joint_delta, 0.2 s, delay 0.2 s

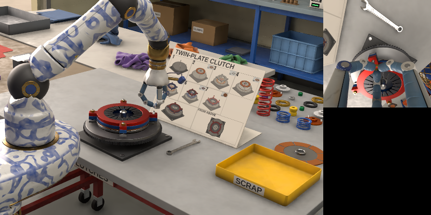R joints 29 46 38 91 -33 55 -157, 571 -23 133, 0 0 -100, -100 3 0, 8, tips 0 -13 131, 8 6 132, -11 6 132. Torso joints 593. Base. Camera -721 -1141 822, 71 60 -37, 66 -75 6

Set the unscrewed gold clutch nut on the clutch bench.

R488439390559602442890492t500506496i493495494m509494493 B500500500
